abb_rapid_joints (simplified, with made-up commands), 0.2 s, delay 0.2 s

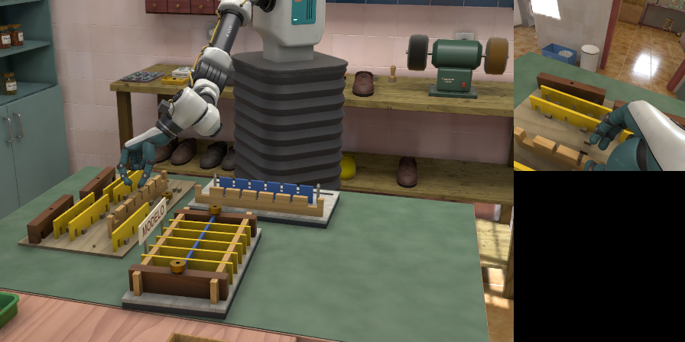R joints 29 34 54 -15 -81 124, 444 -669 97, 33 -28 -90, -64 -77 0, 19, tips 15 30 124, 23 64 126, 7 64 125, -10 40 66, -21 39 60. Torso joints 441. Base. Camera 1878 -1023 640, -85 40 -34, 43 90 0
MoveAbsJ [28.6,33.8,53.6,-14.7,-81.4,124.0], v10, fine, tool0;
g_MoveTo 19.3;
Set_thumb [15.2,29.8,124.5];
Set_index [23.2,63.9,125.5];
Set_middle [6.7,64.2,125.0];
Set_ring [-9.6,39.6,65.9];
Set_little [-21.0,38.7,59.7];
Set_torso [441.5];
Set_base [0.0,0.0,0.0];

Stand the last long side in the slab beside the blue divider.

MoveAbsJ [29.1,32.2,47.9,-16.9,-76.4,126.5], v150, fine, tool0;
g_MoveTo 19.4;
Set_thumb [15.4,29.6,124.5];
Set_middle [6.7,64.2,124.9];
Set_ring [-9.6,39.7,65.9];
Set_little [-20.8,38.6,59.7];
Set_base [-0.1,-0.2,0.0];
